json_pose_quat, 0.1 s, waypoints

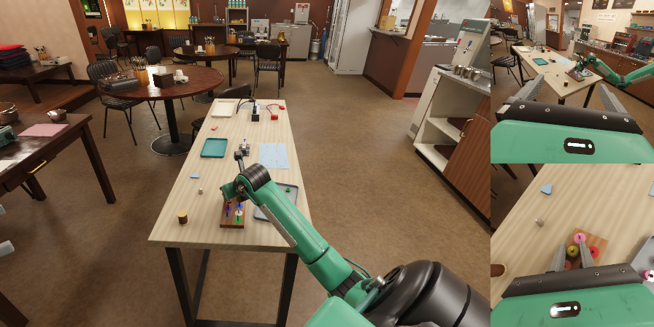R 653 -465 33, 68 -12 -73, -17 -98 0, 28. L 643 65 253, 4 -100 -7, -100 -4 -1, 110. Camera 121 -60 597, 62 -56 -55, -67 -75 0
{"right": {"position": [0.653, -0.465, 0.033], "rotation": [0.031, 0.926, -0.081, 0.368], "gripper": 0.028}, "left": {"position": [0.643, 0.065, 0.253], "rotation": [0.468, 0.525, -0.510, 0.495], "gripper": 0.110}}

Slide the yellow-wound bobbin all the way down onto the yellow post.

{"right": {"rotation": [0.029, 0.926, -0.076, 0.369], "gripper": 0.027}, "left": {"rotation": [0.468, 0.524, -0.510, 0.496]}}
